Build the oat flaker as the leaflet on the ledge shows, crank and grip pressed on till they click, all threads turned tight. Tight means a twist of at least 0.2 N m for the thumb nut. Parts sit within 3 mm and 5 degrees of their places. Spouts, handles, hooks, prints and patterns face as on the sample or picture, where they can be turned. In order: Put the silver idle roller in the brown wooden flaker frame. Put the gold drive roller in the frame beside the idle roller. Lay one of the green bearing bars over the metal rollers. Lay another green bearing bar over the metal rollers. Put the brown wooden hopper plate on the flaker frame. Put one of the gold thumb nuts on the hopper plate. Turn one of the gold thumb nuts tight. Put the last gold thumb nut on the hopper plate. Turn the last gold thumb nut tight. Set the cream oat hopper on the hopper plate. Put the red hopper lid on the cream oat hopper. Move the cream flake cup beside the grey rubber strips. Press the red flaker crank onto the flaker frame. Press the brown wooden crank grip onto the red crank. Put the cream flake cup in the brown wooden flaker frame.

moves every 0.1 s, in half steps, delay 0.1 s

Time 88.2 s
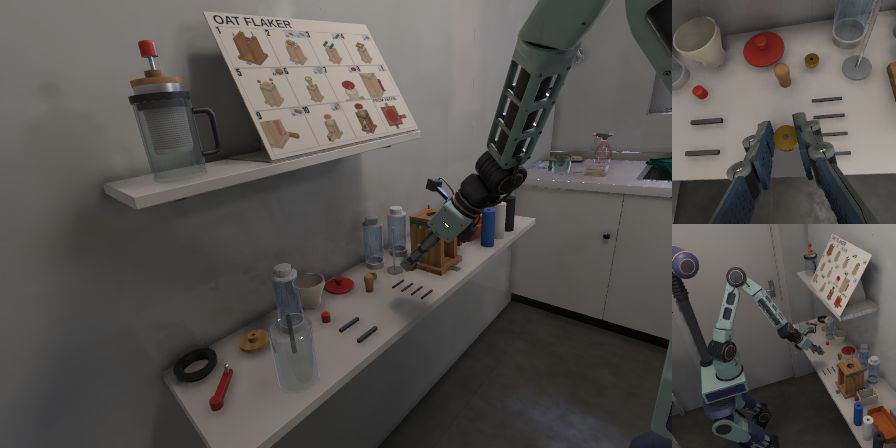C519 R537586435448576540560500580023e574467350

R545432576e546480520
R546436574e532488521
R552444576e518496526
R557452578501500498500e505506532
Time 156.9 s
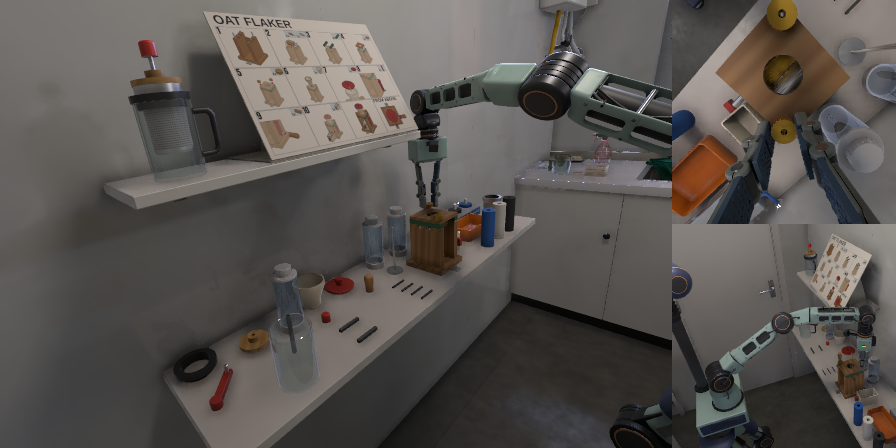C519 R563572498499600497401499488024e602503421

R495500502501606498500
R495500502503606499500e482506484
R495500502503606497500
R495500502501608496500
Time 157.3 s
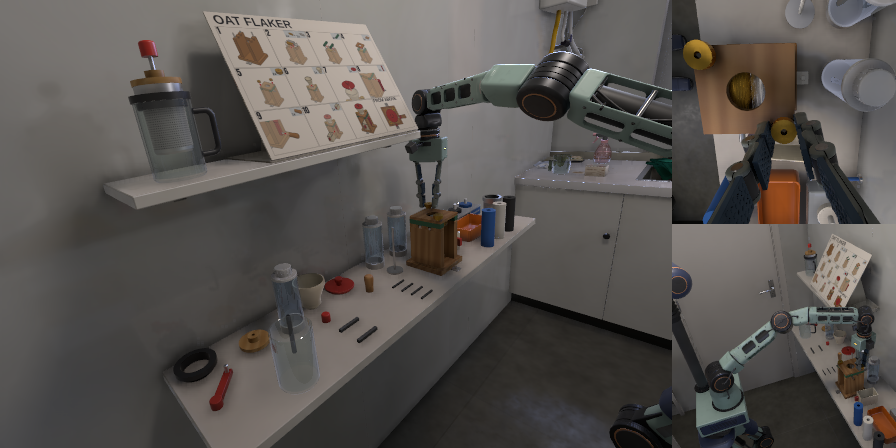C519 R563572498498600499422499562024e600504419

R497500503501606498500
R497500503501608498500
R497500503503608499500
R497500503503608499500e487512490
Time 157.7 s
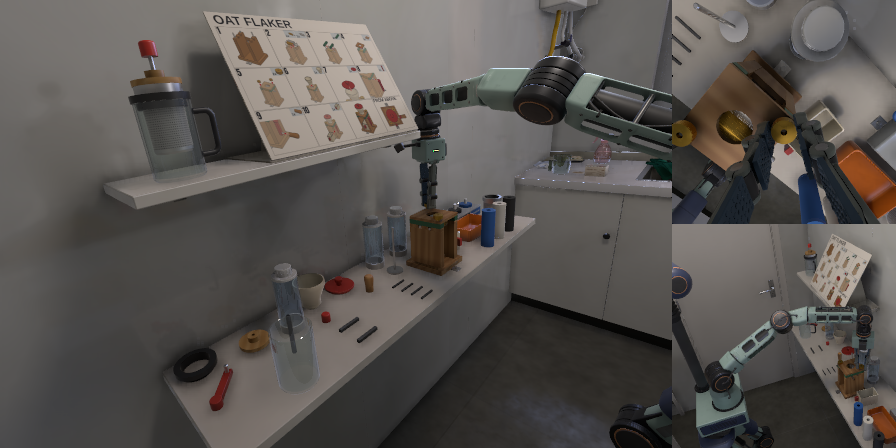C519 R563573498499600500491500600024e597505417

R497500503503608499500
R497500503501606498500
R497500503501604498500
R497500503503570499500
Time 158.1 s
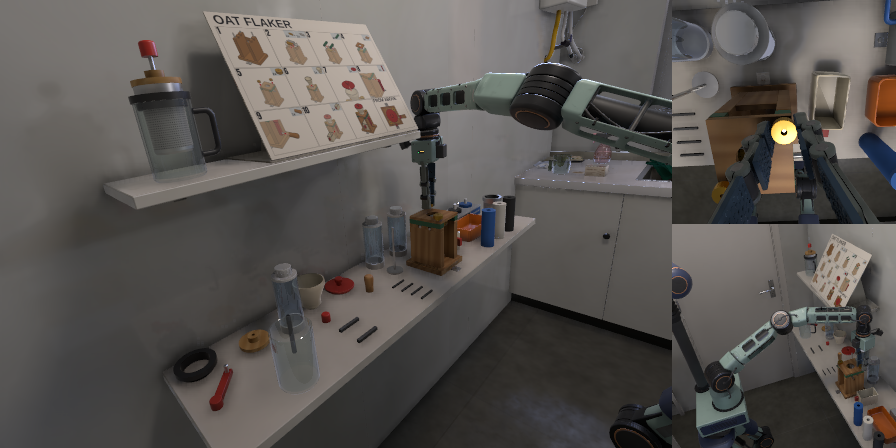C519 R563573498500600501565499576024e595508416

R497500503503530499500
hold
hold
R500500500500500500500
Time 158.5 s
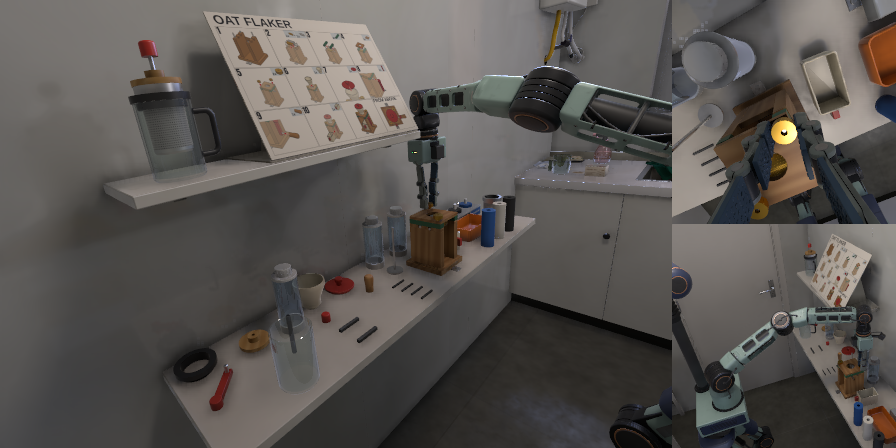C519 R563573498501600501586499552024e595508416

hold
hold
hold
R500500500500500500510
hold
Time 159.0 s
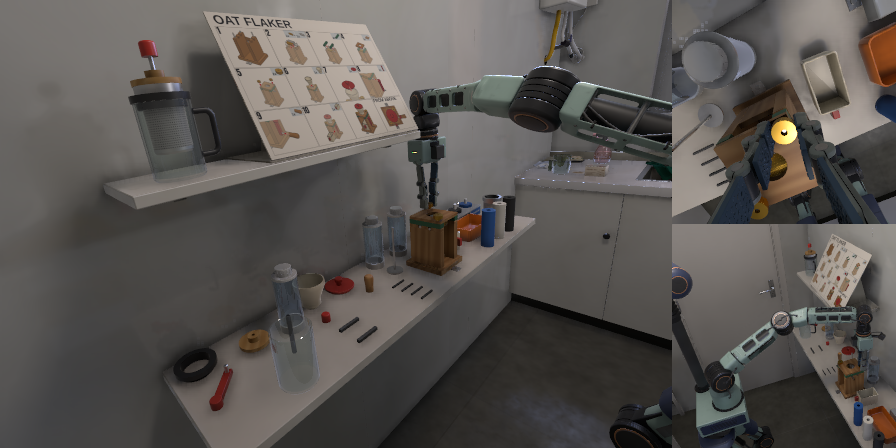C519 R563573498501600501586499552024e595508416

hold
hold
hold
R499500502502472501500
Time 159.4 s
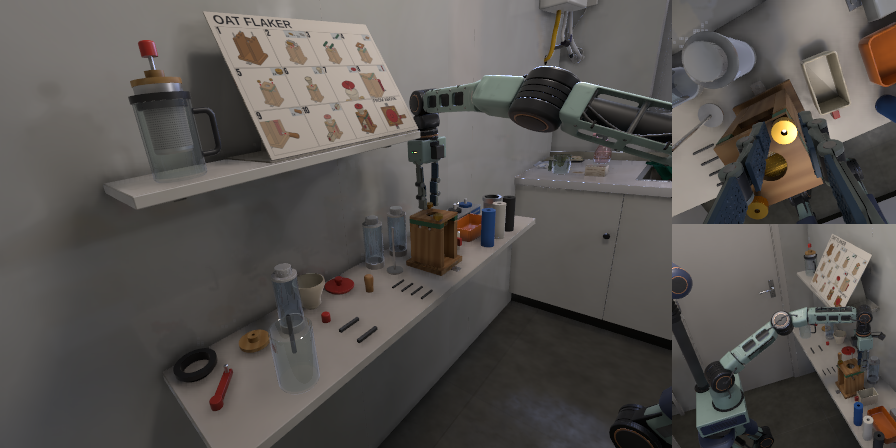C519 R563573498501600501586499552034e595508416

R497500501501430503500
R497500501499404502500
R499500502499396502500
R500500500499394502500e507492505
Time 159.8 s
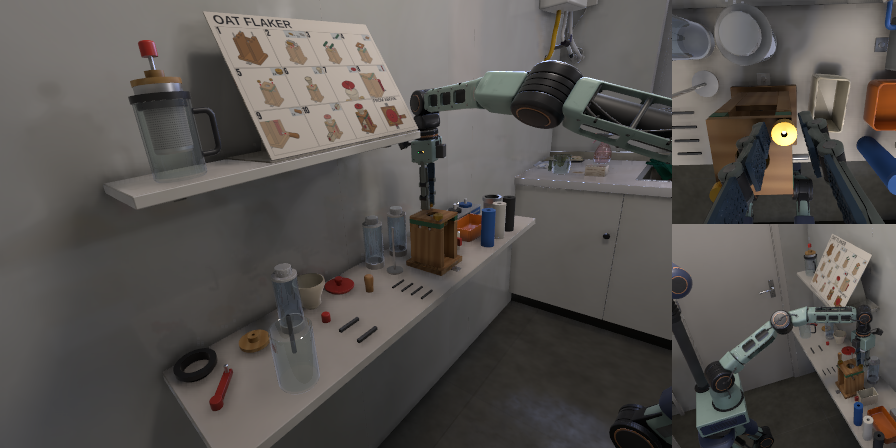C519 R563573499500600501546499589034e596506416

R499498497499396502500
R500500500499394502500
R500500500499394502500
R500500500499394502500
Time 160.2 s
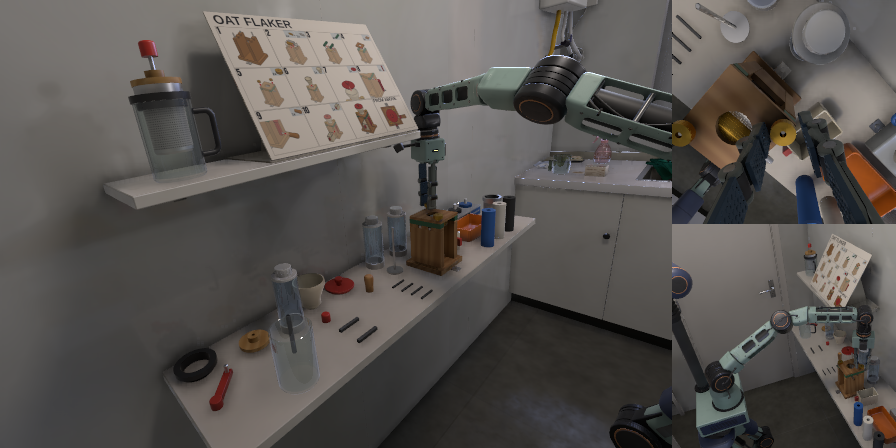C519 R563573498499600500468500595034e598504418

R498500499499396502500e508498507
R500500500499396502500
R501500498499394502500
R500498500499394502500
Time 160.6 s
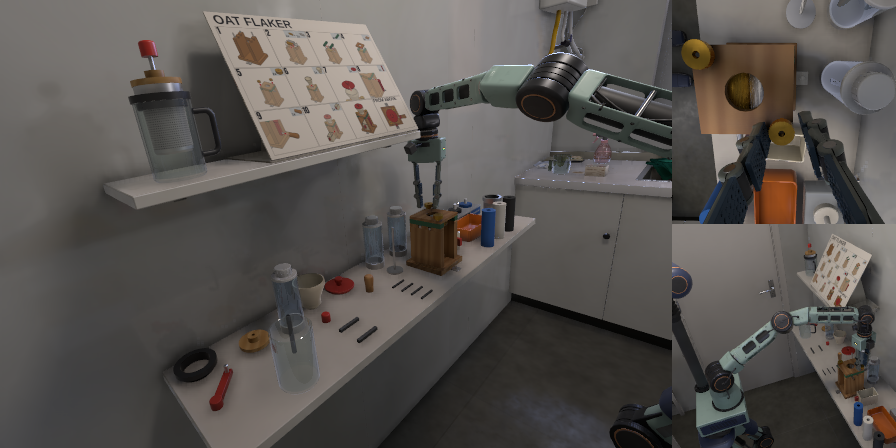C519 R563573498499600499410500543034e600504420

R500500500499396502500
R500502500499396502500e505504509
R500500500499394502500
R500500500499394502500
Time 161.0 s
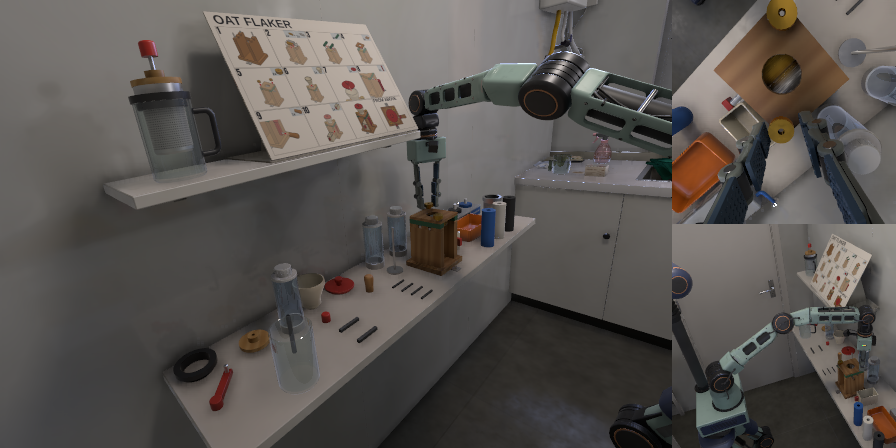C519 R563573498500600498406499465034e602503422

R500500500499396502500
R500500500499394502500
R500498500499394502500
R500498500499396502500
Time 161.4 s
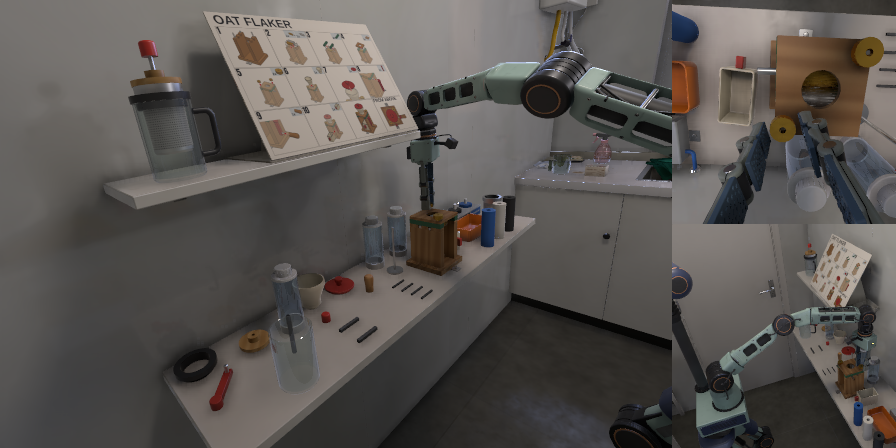C519 R563573498502600498459499409034e604503423

R500500500499394502500e502496501
R500502500499394502500
R501502498499396502500
R500500500499396502500
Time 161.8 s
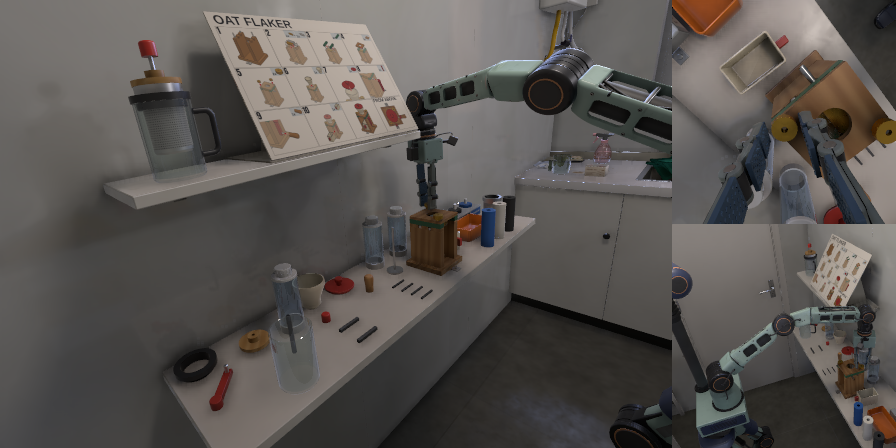C519 R563573498502600499538498407034e605501424

R500498500499394502500
R498500499499396502500
R500500500499396502500e507490498
R500500500499394502500
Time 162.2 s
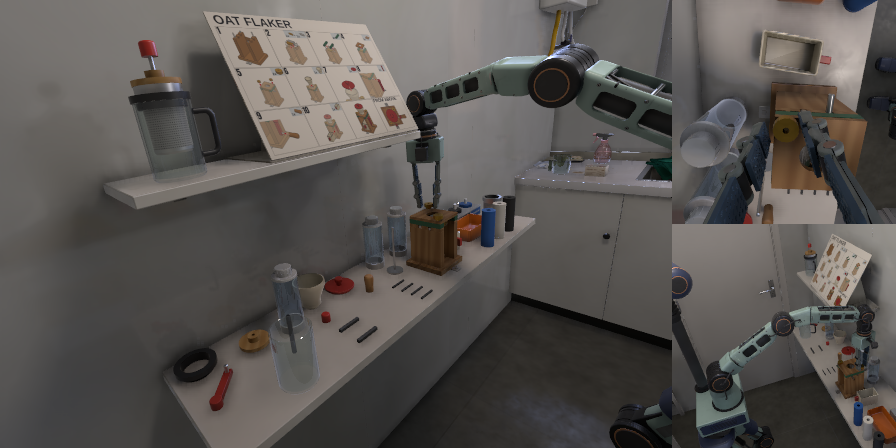C519 R563573498502600501592498462034e608499424

R498500499499394502500
R500500500499422502500
R502500501499466502500
hold
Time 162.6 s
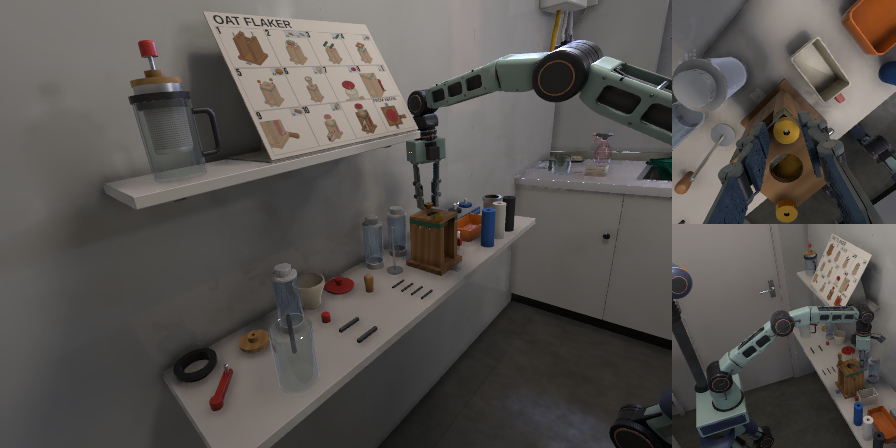C519 R563573498501600501597498525034e610497425

R500500500500500500483
hold
hold
hold
